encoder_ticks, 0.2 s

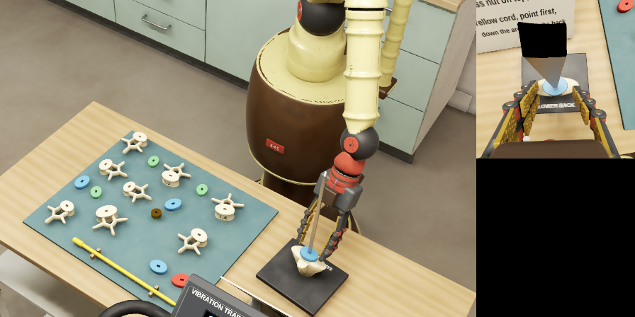R joints -39 14 33 101 -47 22 87, 529 307 110, 38 -5 -92, -9 -100 1, 58. Torso joints 190. Base. Camera 1500 678 1417, -60 -37 -72, -57 82 5
1603,2208,2428,3194,1509,2300,3042,58,190,0,0,2048

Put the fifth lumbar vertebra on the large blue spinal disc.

1571,2149,2444,3239,1506,2311,3075,58,190,0,0,2048
